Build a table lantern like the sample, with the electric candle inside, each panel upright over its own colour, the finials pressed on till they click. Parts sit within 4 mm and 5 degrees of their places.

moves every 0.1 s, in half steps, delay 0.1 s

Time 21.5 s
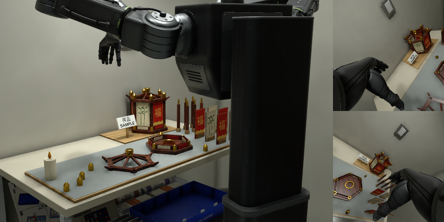C513 R538537631500600500450500587081t513490603i518589604m503590605r489590602l476588586e627482614 L454537608500600500550500413080t513510603i518411604m503410605r489410602l476412586e433486520

B503447532
B503455528
B502466521
B501480512
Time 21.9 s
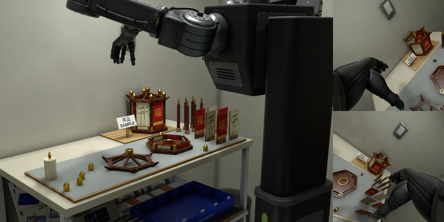C513 R545537641500600500443500582081t513490603i518589604m503590605r489590602l476588586e633482631 L463537610500600500557500418080t513510603i518411604m503410605r489410602l476412586e448486520

hold
hold
hold
hold
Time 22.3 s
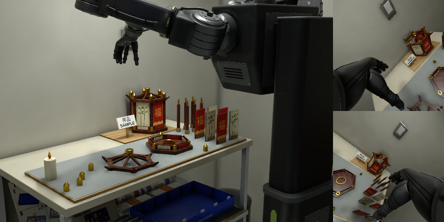C513 R544536642500600500442500581081t513490603i518589604m503590605r489590602l476588586e634482632 L463538610500600500558500419080t513510603i518411604m503410605r489410602l476412586e449486520

hold
hold
hold
hold
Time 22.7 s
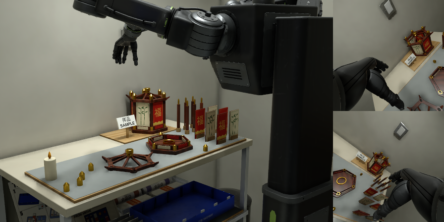C513 R545537643500600500442500581081t513490603i518589604m503590605r489590602l476588586e634482632 L464538611500600500558500419080t513510603i518411604m503410605r489410602l476412586e449486520

hold
hold
Li501500500r500506501l500501500
Lm501500500r500528499l501515506
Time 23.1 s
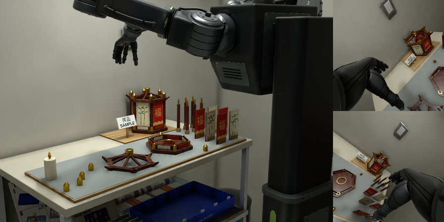C513 R545537642500600500442500581081t513490603i518589604m503590605r489590602l476588586e634482632 L463538610500600500558500419080t513510603i518411604m503410605r489411602l476413586e449486520

Li502500500r501552479l504541500
Lm502500500r502547457l506552479
Lr500525460l504536462
Lr500503477l501513466
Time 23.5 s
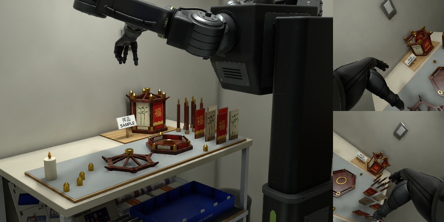C513 R545537642500600500442500581081t513490603i518589604m503590605r489590602l476588586e634482632 L463538610500600500558500419080t513510603i520411604m505410605r490466571l482463577e449486520

Lr501499491l500500483
Ll500500495
Ll501500498
Rr500495501l500499500
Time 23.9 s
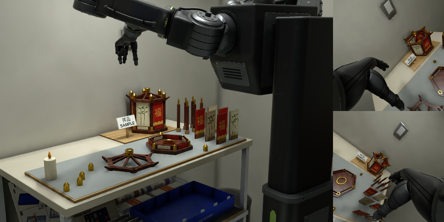C513 R545537642500600500442500581081t513490603i518589604m503590605r489590602l476588586e634482632 L463538610500600500558500419080t513511603i520411604m505410605r492466556l482468551e449486520

Ri501500500m501500500r500472498l501485506
Ri502500500m502500500r501448478l504459500
Rr502454460l506448478
Rr501476459l504464462
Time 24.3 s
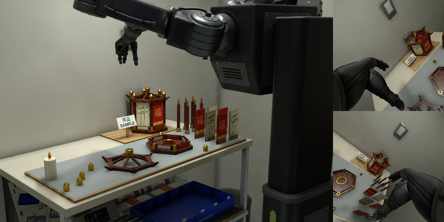C513 R545537642500600500442500581081t513490603i519589604m505590605r491539581l481545585e634482632 L463538610500600500558500419080t513511603i520411604m505410605r492466556l482467550e449486520

Rr501494478
Rl500500485
Rr500500498l501500496
R502502501500496500500t500505501i500492501m500495500r500501496l501500496 L496504493t500495501i500508501m500505500
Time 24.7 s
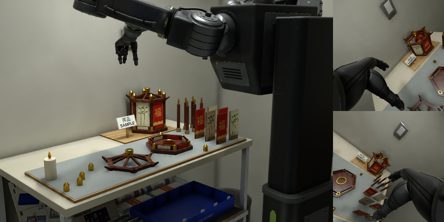C513 R545537642500600500442500581081t513490603i520588604m505589605r492533558l482533553e634482632 L463538610500600500558500419080t513510603i520412604m505411605r492466556l482467550e449486520

R506506510500490500500t500510501i500487501m500489500 L486512482t500490501i500513501m500511500
R511514522500482500500t500511501i500487500m500488500r500500498l500500498 L472526466t500489501i500512500m500512500
R514520533500472500500t500513500i500489500m500488500 L456540449t500494500i500504500m500506500
R518526542500464500500t500512500i500488500m500488500 L441552435t500495500i500502500m500505500
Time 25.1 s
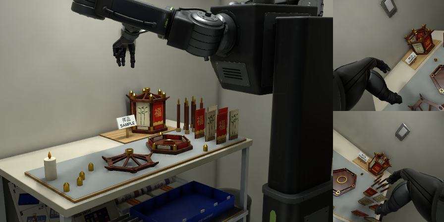C513 R546539645500600500435501576061t513502605i520573605m505576605r492534556l482533550e637485632 L460541606500600500558500419063t513500605i520424605m505422605r492466556l482467550e448489515

R520532549500458500500t500512500i500488500m500488500 L429560423i500503500m500502500
R523534554500454500500t500512500i500488500m500488500 L425566418t500487500i500508500m500507499r500500498l500500498e488544412
R524534556502452501500t500511500i500495500m500488500e530548498 L421568415t500497500i500501500m500502500r500500499l500500499e494546407
R524534558501452502500t500509500i500495500m500495500 L421568415t500501500i500497500l500500501e500542409
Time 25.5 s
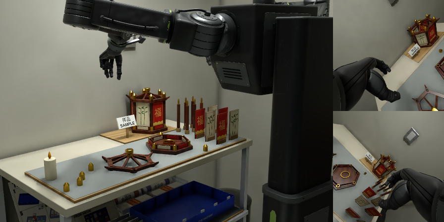C513 R549544654501600499418501558031t513517605i520560605m505561605r492534555l482533550e643492631 L447551594500600500558500419050t513491605i520429605m505427605r492466555l482467549e445496501

R524536558501452502500t500503500m500496500 L421568415i500496500m500498501r500500501l500500501e504544414
R524536558500452500500t500499500i500499500m500499500 L421570415t500503500m500499500e509540422
R524536558502452501500t500506498i500496499m500494498r500500499l500500499 L421570415
R524534558502452501500t500502500i500499500m500499500r500501500l500501500 L421570415
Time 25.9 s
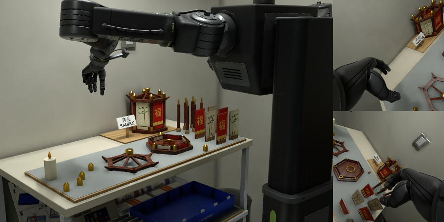C513 R553551665501600499405501531021t513522604i520556605m505555604r492534555l482533550e645497631 L433564579500600500558500419057t513496605i520426605m505426605r492466555l482467550e446503487

R524536558502452501500t500505499i500498499m500498499r500500499l500500499 L421572415
R522534556502452501500t501510498i499495499m500496499r500500498l500500498 L423572415
R521532553502454501500t500499500i500501500m500501500r500500501l500499500 L423572415
R519528546501460502500r500500501l500500501 L423572415
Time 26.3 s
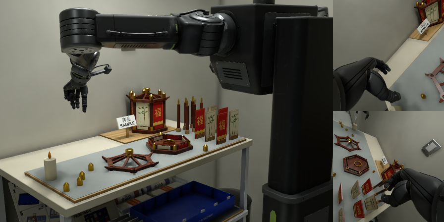C513 R556556673501600500400501508012t513528603i519553604m505553604r492534554l482533549e641501634 L421575568501600500558500419057t513496605i520426605m505426605r492466555l482467550e449509477

R515522537502468501500m500503501 L423572415
R512516524500476500500t500497501 L427572418
R507508512 L431570424
L443562435
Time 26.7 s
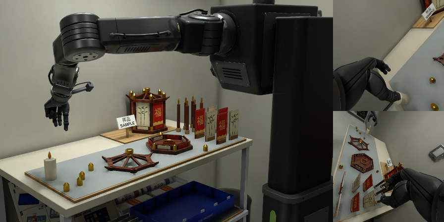C513 R558559678500600499400500492022t513522604i520556605m505556605r492534555l482533550e638503636 L408588553501600500558499419057t513496605i520426605m505426605r492466555l482467550e450512473

L457554451
L473540468
L486522484
hold
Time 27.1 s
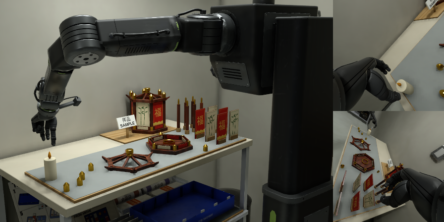C513 R558559678500600500400500491022t513522605i520556605m505556605r492534555l482533550e637503636 L403594548501600500558500419057t513496605i520426605m505426605r492466555l482467550e450513474

hold
hold
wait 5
R505498497 L504498499
hold
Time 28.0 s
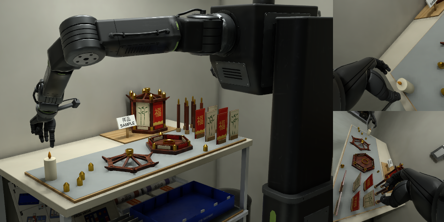C513 R558559678500600500400500491022t513522605i520556605m505556605r492534555l482533550e638503636 L403595548500600500558500419057t513496605i520426605m505426605r492466555l482467550e450513474

hold
hold
L502498499
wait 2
L502514501
L501532504
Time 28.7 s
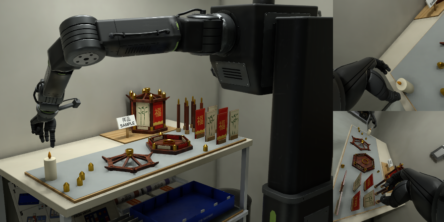C513 R559559678500600500400500491022t513522605i520556605m505556605r492534555l482533550e638503636 L403595548500600500558500419057t513496605i520426605m505426605r492466555l482467550e450513474

L500552506
L500560506e488522536
L501564504e491526533
L502562501e491530533
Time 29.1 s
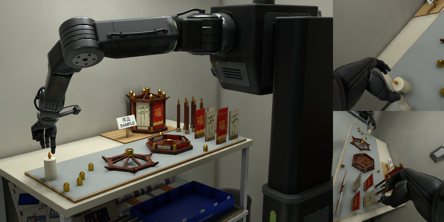C513 R559559678500600500400500491022t513522605i520556605m505556605r492534555l482533550e638503636 L403604549500600500558499419057t513496605i520426605m505426605r492466555l482467550e448516480

L502556499
L502548499
L502532501
hold
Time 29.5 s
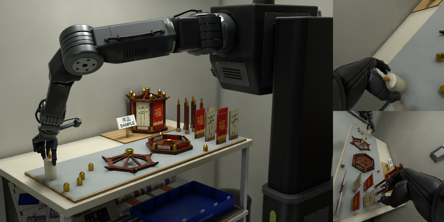C513 R559559678500600500400500491022t513522605i520556605m505556605r492534555l482533550e638503636 L403612549500600500558500419057t513496605i520426605m505426605r492466555l482467550e447519484

hold
hold
hold
Lt502487500i498508500m498506500
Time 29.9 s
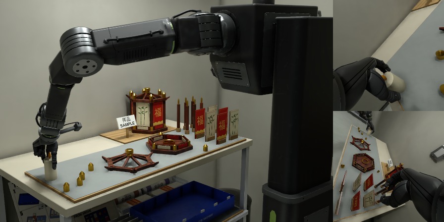C513 R559559678500600500400500491022t513522605i520556605m505556605r492534555l482533550e638503636 L403613550500600500558500419057t513496605i520426605m505426605r492466555l482467550e447520485

Lt502485500i499505500m497504501
Lt502486500i499505500m498504501
Lt501489500i500504501m499504501
Lt501491500m500505501
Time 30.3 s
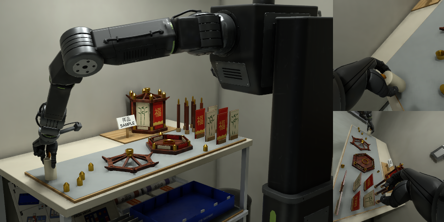C513 R559559678500600500400500491022t513522605i520556605m505556605r492534555l482533550e638503636 L403613550500600500558500419034t515479605i518432606m503432606r492466555l482467550e447520484

Li500504500m500505500
Lt501491499i500506500m500506500
Lt500491498m500506499
Lt499491498i500506500
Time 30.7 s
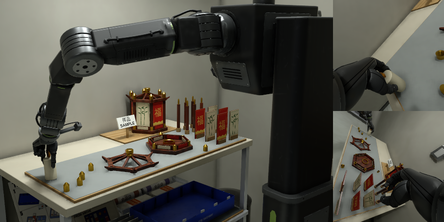C513 R559559678500600500400500491022t513522605i520556605m505556605r492534555l482533550e638503636 L403613550500600500558500419032t515479606i519434606m503435607r492466555l482467550e447520484

hold
Lt498491498
hold
hold
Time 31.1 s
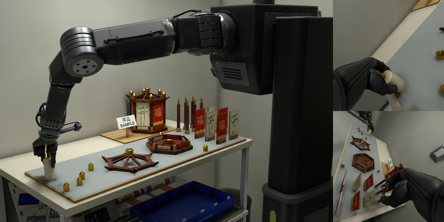C513 R559559678500600500400500491022t513522605i520556605m505556605r492534555l482533550e638503636 L403613550500600500558500419032t513479606i519434607m503435607r492466555l482467550e447520484

L504480499
L511462505
L536452526
L563454550
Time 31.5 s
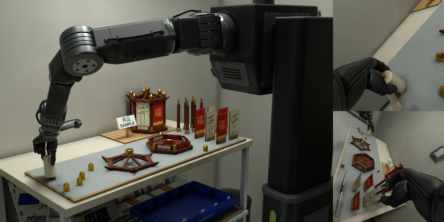C513 R559559678500600500400500491022t513522605i520556605m505556605r492534555l482533550e638503636 L404609551500600500558500419032t513479606i519434607m502435607r492466555l482467550e448518482

L587458571
L598462582
L605466588
L609468589
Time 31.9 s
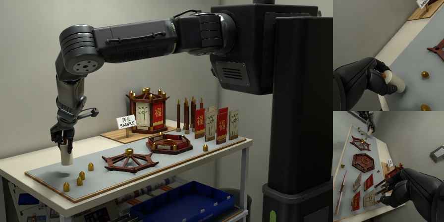C513 R559559678500600500400500491022t513522605i520556605m505556605r492534555l482533550e638503636 L419603563500600499558500419032t513479606i519434607m502435607r492466555l482467550e448518482

L611472590e487510555
L611476590e486512567
L610482591e487516579
L610488591e489520586
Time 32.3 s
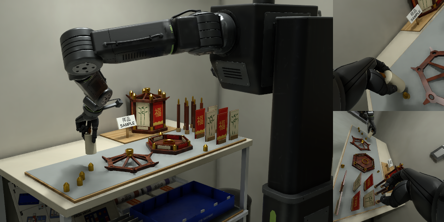C513 R559559678500600500400500491022t513522605i520556605m505556605r492534555l482533550e638503636 L437599578500600500558500419032t513479606i519434607m502435607r492466555l482467550e446520491

L611492590e494524594
L611494590e499526603
L613496590e506530609
L613496590e513528615
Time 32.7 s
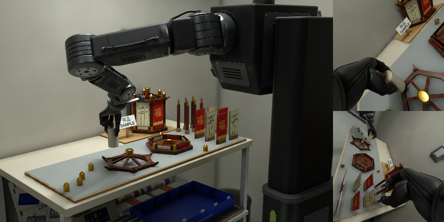C513 R559559678500600500400500491022t513522605i520556605m505556605r492534555l482533550e638503636 L454598593500600500558500419032t513479605i519434607m502435607r492466555l482467550e445524507

L613498590e520528617
L611500590e530530620
L611500590e538528620
L611500590e549526621
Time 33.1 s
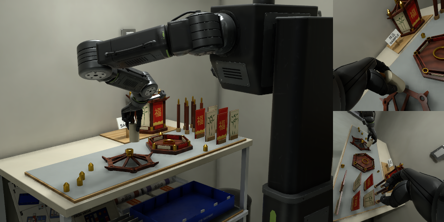C513 R559559678500600500400500491022t513522605i520556605m505556605r492534555l482533550e638503636 L475599609500600499558499419032t513479605i519434607m502435607r492466555l482467550e449529526

L611500590e557524619
L609500587e565524613
L606500584e571522606
L597502578e572520594
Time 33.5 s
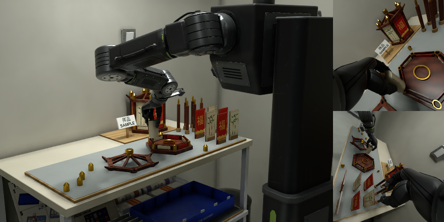C513 R559559678500600500400500491022t513522605i520556605m505556605r492534555l482533550e638503636 L492599624500600499558499419032t513479605i519434607m502435607r492466555l482467550e459533545

L577508560
L554514539
L528512520
hold
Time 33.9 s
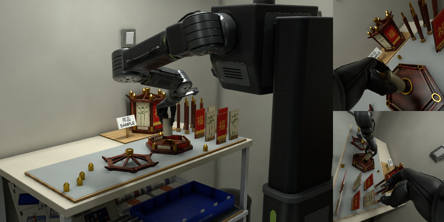C513 R559559678500600500400500491022t513522605i520556605m505556605r492534555l482533550e638503636 L501601631500600499558499419032t513479605i519434607m502435607r492466555l482467550e468536554

hold
L499500498502500501500
hold
hold
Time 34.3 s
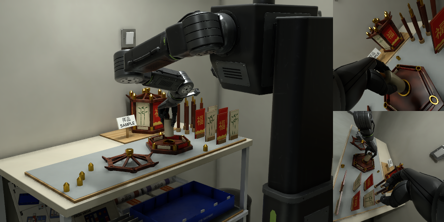C513 R559559678500600500400500491022t513522605i520556605m505556605r492534555l482533550e638503636 L501601631500600500558500419032t513479605i519434607m502435607r492466555l482467550e468536555

L501498496
hold
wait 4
L497498495
hold
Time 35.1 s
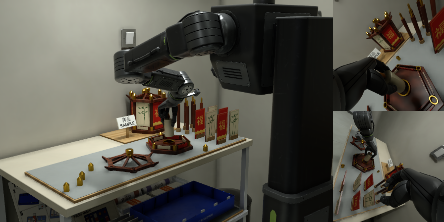C513 R559559678500600500400500491022t513522605i520556605m505556605r492534555l482533550e638503636 L501601631500600500558500419032t513479605i519434607m502435607r492466555l482467550e468536555

hold
hold
hold
L497510495504500501500
L498520493508500502500
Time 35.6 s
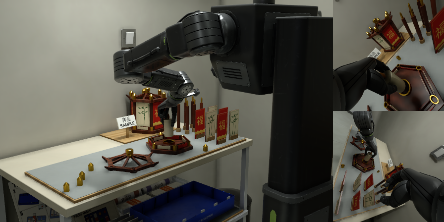C513 R559559678500600500400500491022t513522605i520556605m505556605r492534555l482533550e638503636 L501601631500600500558500419032t513479605i519434607m502435607r492466555l482467550e468536554

L498528491512500503500
L500526492512500503500
L500526494
L499524496
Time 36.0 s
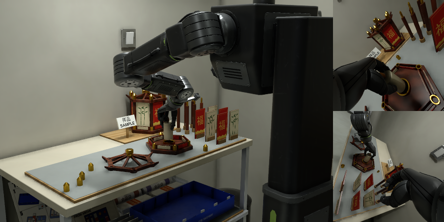C513 R559559678500600500400500491022t513522605i520556605m505556605r492534555l482533550e638503636 L501605630498600506558505419032t513479606i519434607m502435607r492466555l482467550e468540553

L499524498
L499522498
L499516496
hold
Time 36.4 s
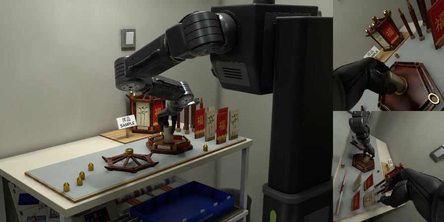C513 R559559678500600500400500491022t513522605i520556605m505556605r492534555l482533550e638503636 L501609630498600506558506419032t513479606i519434607m503435607r492466555l482467550e469542552

hold
hold
hold
R483508493502506501500t500494500i500506500m500506500 Lt500498500i500502500m500502500
R466520489504510501500 L499502498t499500500i499500500m500500501
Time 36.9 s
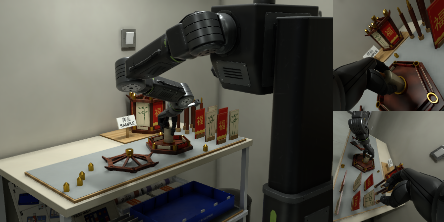C513 R559559678500600500400500492022t513522605i520557605m505557605r492534555l482533550e638503636 L501610630498600507558506419032t513479605i519434607m503435607r492466555l482467550e469542552

R443538481506518500500e467498514 Lt500501500i500499500m500499500
R426550476507524498500e454492517 L499498498t500501500i500498500m500498500
R410562472509530498500e434486522 L499480498t500502500i500498500m500497500e495484505
R401568469511534497500e419490524 L497458495t500502500i500497500m500497500e487474503
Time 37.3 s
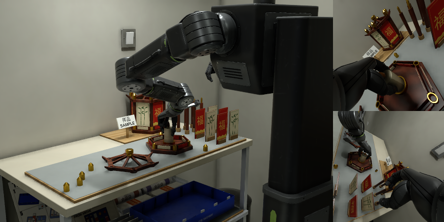C513 R550566676501600502400501502033t513516605i520562605m505562605r492534555l482533550e632502638 L501610630498600506558506419036t513481606i519433607m502433607r492466555l482467550e469542552

R395572468511538497500e409504523 L494436492500502500500t500510499i500494499m501493499e476462498
R393574465513540499500e399514523 L486426482500506500500t500513499i501492499m502491499e465458484
R393574465513542499500e388520518 L467424460498514499500t499510499i501496499m502494499e445450458
R393574465513542499500 L449428437498522499500i501500499m502499499e428444429
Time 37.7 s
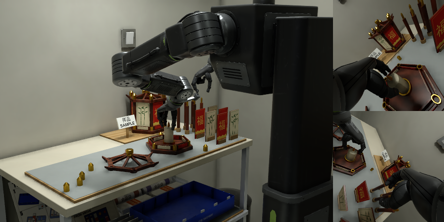C513 R532579672505600508403503526034t513516605i520562605m505562605r492534555l482533550e616503642 L499599628498600507556506417055t513493605i520425606m504424606r492466555l482467550e464535550

R397570468513544497500 L433430416498528499500m501503499e420442404
R401568469515544498500 L424432405496532499500e421438386
R406562473515546500500 L421432400496534501500i500501500e428430375
R414560475515544500500 L421432400496536501500
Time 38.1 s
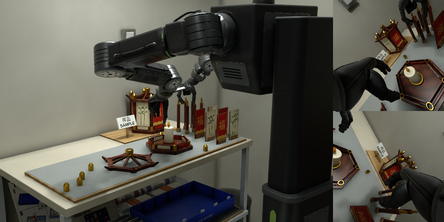C513 R517589668510599512411503546034t513516605i520562605m505562605r492534555l482533550e597510642 L489589616499600506544506410055t512494605i520427605m505427605r492466555l482467550e451525533

R414562475513536499500 L421432400496536501500
R414566475510526501500 L421432400496534499500
R414568475 L421432400496534499500
R419568476504508501500 L421432400496534499500
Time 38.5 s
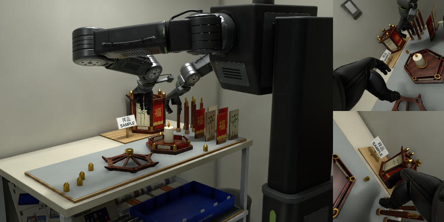C513 R503600664513598515422501562034t513516605i520562605m505562605r492534555l482533550e580521638 L476579601499600504525504403054t512494605i520428605m505427605r492466555l482467550e444515510

R434560482 L421430400496536499500
R456550488 L422430403496536499500
R477532494 L425434408496534499500
L433438416496530499500
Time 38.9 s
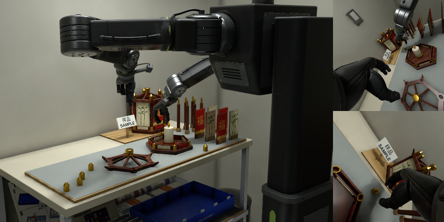C513 R492610662514598515423501564034t513516605i520562605m505562605r492534555l482533550e570529631 L462568585500600502506502400054t512494605i520428605m505427605r492466555l482467550e446509487

L446448430498524499500
L459460445498520499500
L474476466
hold
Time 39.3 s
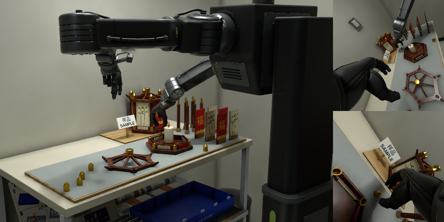C513 R492611662513598516423500564034t513516605i520562605m505562605r492534555l482533550e569530630 L453560573500600501492501400054t512494605i520428605m505427605r492466555l482467550e450509475

L497494495
hold
hold
hold
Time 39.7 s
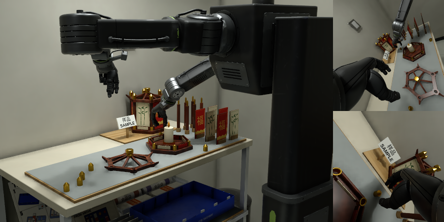C513 R492611662513598516423500564034t513516605i520562605m505562605r492534555l482533550e569530630 L452559572500600500491500400054t512494605i520428605m505427605r492466555l482467550e450509475

hold
hold
L506498502
hold
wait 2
